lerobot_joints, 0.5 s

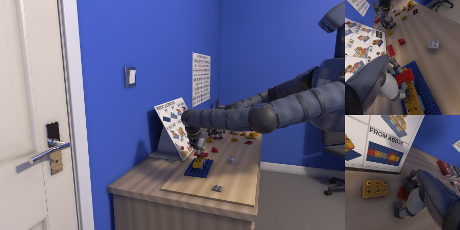R joints 50 63 -70 96 32 -70 87, 551 -426 9, 0 0 -100, 74 -68 1, 34, tips 15 14 109, 15 81 110, 6 44 74, -10 40 66, -21 39 60. L joints 72 16 -81 55 108 -67 -62, 593 17 55, -8 1 -100, 5 100 0, 16, tips 16 -24 108, 17 -65 109, 6 -45 62, -10 -43 56, -22 -42 50. Torso joints 667. Base. Camera 496 1068 440, 21 -96 -18, -98 -21 -1
{"right_j1.pos": 49.9, "right_j2.pos": 63.1, "right_j3.pos": -70.2, "right_j4.pos": 96.3, "right_j5.pos": 32.1, "right_j6.pos": -69.6, "right_j7.pos": 86.9, "right_grip.pos": 35, "right_thumb_x.pos": 15.0, "right_thumb_y.pos": 13.6, "right_thumb_z.pos": 109.5, "right_index_x.pos": 15.3, "right_index_y.pos": 80.6, "right_index_z.pos": 110.5, "right_middle_x.pos": 6.2, "right_middle_y.pos": 43.8, "right_middle_z.pos": 74.3, "right_ring_x.pos": -10.2, "right_ring_y.pos": 40.0, "right_ring_z.pos": 65.7, "right_little_x.pos": -21.3, "right_little_y.pos": 39.1, "right_little_z.pos": 59.7, "left_j1.pos": 71.9, "left_j2.pos": 15.8, "left_j3.pos": -80.8, "left_j4.pos": 54.7, "left_j5.pos": 108.3, "left_j6.pos": -67.4, "left_j7.pos": -62.1, "left_grip.pos": 17, "left_thumb_x.pos": 15.7, "left_thumb_y.pos": -23.6, "left_thumb_z.pos": 107.7, "left_index_x.pos": 17.3, "left_index_y.pos": -65.2, "left_index_z.pos": 108.9, "left_middle_x.pos": 6.2, "left_middle_y.pos": -44.9, "left_middle_z.pos": 62.5, "left_ring_x.pos": -10.0, "left_ring_y.pos": -43.2, "left_ring_z.pos": 55.8, "left_little_x.pos": -22.0, "left_little_y.pos": -42.1, "left_little_z.pos": 50.5, "t1.pos": 666.8, "forward.pos": 0.0, "left.pos": 0.0, "turn_left.pos": 0.0}

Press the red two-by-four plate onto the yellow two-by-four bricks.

{"right_j1.pos": 49.8, "right_j2.pos": 62.9, "right_j3.pos": -70.3, "right_j4.pos": 96.0, "right_j5.pos": 32.0, "right_j6.pos": -69.4, "right_j7.pos": 87.0, "right_grip.pos": 38, "right_thumb_x.pos": 16.0, "right_thumb_y.pos": 11.5, "right_thumb_z.pos": 109.5, "right_index_x.pos": 14.3, "right_index_y.pos": 80.6, "right_index_z.pos": 110.6, "right_middle_x.pos": 6.1, "right_middle_y.pos": 43.4, "right_middle_z.pos": 74.3, "right_ring_x.pos": -10.4, "right_ring_y.pos": 40.1, "right_ring_z.pos": 65.7, "right_little_x.pos": -20.8, "right_little_y.pos": 39.0, "right_little_z.pos": 59.5, "left_j1.pos": 71.8, "left_j2.pos": 15.5, "left_j3.pos": -80.5, "left_j4.pos": 53.6, "left_j5.pos": 108.4, "left_j6.pos": -67.9, "left_j7.pos": -63.0, "left_grip.pos": 2, "left_thumb_x.pos": 15.1, "left_thumb_y.pos": -30.3, "left_thumb_z.pos": 103.0, "left_index_x.pos": 19.7, "left_index_y.pos": -52.9, "left_index_z.pos": 103.1, "left_middle_x.pos": 6.2, "left_middle_y.pos": -44.4, "left_middle_z.pos": 62.7, "left_ring_x.pos": -10.1, "left_ring_y.pos": -43.4, "left_ring_z.pos": 55.7, "left_little_x.pos": -21.4, "left_little_y.pos": -41.7, "left_little_z.pos": 50.8, "t1.pos": 666.5, "forward.pos": 0.2, "left.pos": 0.0, "turn_left.pos": 0.0}
